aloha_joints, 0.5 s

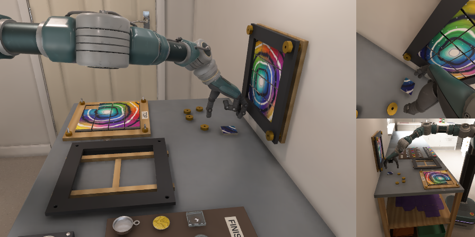R joints 53 93 -70 71 63 -54 67, 388 -745 68, 1 0 -100, 27 -96 0, 83, tips 15 -2 124, 24 96 126, 6 96 125, -10 40 66, -21 39 60. Torso joints 661. Base. Camera -414 -749 452, 87 17 -46, 20 -98 2
[0.922, 1.625, -1.214, 1.235, 1.094, -0.951, 1.166, 0.87, 0.015, -0.002, 0.124, 0.024, 0.096, 0.126, 0.006, 0.096, 0.125, -0.010, 0.040, 0.066, -0.021, 0.039, 0.060, 0.661, 0.000, 0.000, 0.000]

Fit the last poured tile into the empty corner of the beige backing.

[0.875, 1.570, -1.251, 1.160, 1.084, -0.863, 1.195, 0.87, 0.015, -0.002, 0.124, 0.024, 0.096, 0.126, 0.006, 0.096, 0.125, -0.010, 0.040, 0.066, -0.021, 0.039, 0.059, 0.661, 0.000, 0.000, 0.000]
